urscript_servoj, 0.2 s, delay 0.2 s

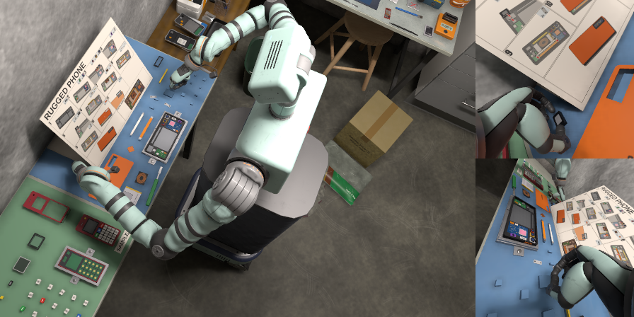R joints 30 62 -52 124 62 -56 31, 376 -163 862, 1 0 -100, 64 77 1, 0, tips 14 35 87, 17 43 89, 5 37 56. L joints 22 35 -18 89 -161 67 164, 522 269 805, 0 0 -100, -95 32 0, 15, tips 14 -20 91, 14 -59 92, 5 -36 62. Torso joints 294. Base. Camera 80 625 2297, -1 -40 -92, -91 -38 17
servoj([0.5305, 1.0842, -0.9055, 2.1597, 1.0780, -0.9794, 0.5373]) # right
rq_move(255) # right
set_thumb([0.014, 0.035, 0.087]) # right
set_index([0.017, 0.043, 0.089]) # right
set_middle([0.005, 0.037, 0.056]) # right
servoj([0.3815, 0.6131, -0.3194, 1.5505, -2.8178, 1.1722, 2.8688]) # left
rq_move(207) # left
set_thumb([0.014, -0.020, 0.091]) # left
set_index([0.014, -0.059, 0.092]) # left
set_middle([0.005, -0.036, 0.062]) # left
set_torso([0.294])
set_base([0.000, 0.000, 0.0000])

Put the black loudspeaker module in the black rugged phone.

set_thumb([0.015, 0.039, 0.085]) # right
set_index([0.018, 0.039, 0.087]) # right
set_middle([0.005, 0.037, 0.052]) # right
servoj([0.3800, 0.6099, -0.3196, 1.5462, -2.8186, 1.1667, 2.8677]) # left
rq_move(208) # left
set_base([0.000, 0.000, 0.0003])
